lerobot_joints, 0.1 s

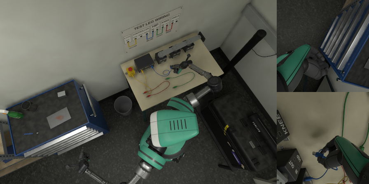R joints 71 123 -95 104 -59 44 -45, 295 -602 64, 87 17 -46, -46 -2 -89, 1, tips 18 36 124, 16 58 125, 7 45 63, -10 43 56, -22 42 51. L joints 12 72 11 96 82 -80 125, 519 457 194, 64 -63 -45, 6 -54 84, 13, tips 15 -27 124, 15 -67 125, 6 -43 74, -10 -40 66, -22 -39 60. Torso joints 274. Base. Camera 75 167 1620, 22 -23 -95, -84 -54 -6
{"right_j1.pos": 70.9, "right_j2.pos": 123.2, "right_j3.pos": -95.2, "right_j4.pos": 103.7, "right_j5.pos": -59.1, "right_j6.pos": 43.9, "right_j7.pos": -44.9, "right_grip.pos": 1, "right_thumb_x.pos": 17.8, "right_thumb_y.pos": 35.5, "right_thumb_z.pos": 123.9, "right_index_x.pos": 16.2, "right_index_y.pos": 58.1, "right_index_z.pos": 125.2, "right_middle_x.pos": 6.8, "right_middle_y.pos": 45.0, "right_middle_z.pos": 63.0, "right_ring_x.pos": -9.9, "right_ring_y.pos": 43.3, "right_ring_z.pos": 55.8, "right_little_x.pos": -21.7, "right_little_y.pos": 41.8, "right_little_z.pos": 51.0, "left_j1.pos": 12.2, "left_j2.pos": 72.4, "left_j3.pos": 11.0, "left_j4.pos": 96.2, "left_j5.pos": 82.4, "left_j6.pos": -80.2, "left_j7.pos": 125.4, "left_grip.pos": 13, "left_thumb_x.pos": 15.1, "left_thumb_y.pos": -27.4, "left_thumb_z.pos": 123.8, "left_index_x.pos": 15.0, "left_index_y.pos": -66.6, "left_index_z.pos": 125.5, "left_middle_x.pos": 6.5, "left_middle_y.pos": -43.5, "left_middle_z.pos": 73.8, "left_ring_x.pos": -10.0, "left_ring_y.pos": -40.0, "left_ring_z.pos": 65.9, "left_little_x.pos": -21.6, "left_little_y.pos": -38.9, "left_little_z.pos": 59.8, "t1.pos": 273.8, "forward.pos": 0.0, "left.pos": 0.0, "turn_left.pos": 0.0}

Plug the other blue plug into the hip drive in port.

{"right_j1.pos": 79.3, "right_j2.pos": 121.4, "right_j3.pos": -102.1, "right_j4.pos": 100.8, "right_j5.pos": -51.6, "right_j6.pos": 42.0, "right_j7.pos": -58.6, "right_grip.pos": 0, "right_thumb_x.pos": 18.3, "right_thumb_y.pos": 47.0, "right_thumb_z.pos": 120.4, "right_index_x.pos": 17.6, "right_index_y.pos": 45.7, "right_index_z.pos": 121.2, "right_middle_x.pos": 6.7, "right_middle_y.pos": 45.0, "right_middle_z.pos": 63.0, "right_ring_x.pos": -10.0, "right_ring_y.pos": 43.6, "right_ring_z.pos": 55.7, "right_little_x.pos": -21.1, "right_little_y.pos": 41.2, "right_little_z.pos": 51.3, "left_j1.pos": 12.2, "left_j2.pos": 72.4, "left_j3.pos": 11.0, "left_j4.pos": 96.2, "left_j5.pos": 82.4, "left_j6.pos": -80.2, "left_j7.pos": 125.4, "left_grip.pos": 13, "left_thumb_x.pos": 14.6, "left_thumb_y.pos": -27.3, "left_thumb_z.pos": 123.8, "left_index_x.pos": 14.8, "left_index_y.pos": -66.3, "left_index_z.pos": 125.4, "left_middle_x.pos": 6.4, "left_middle_y.pos": -43.6, "left_middle_z.pos": 74.0, "left_ring_x.pos": -10.0, "left_ring_y.pos": -40.1, "left_ring_z.pos": 66.1, "left_little_x.pos": -21.4, "left_little_y.pos": -38.9, "left_little_z.pos": 59.8, "t1.pos": 273.8, "forward.pos": 0.0, "left.pos": 0.0, "turn_left.pos": 0.0}
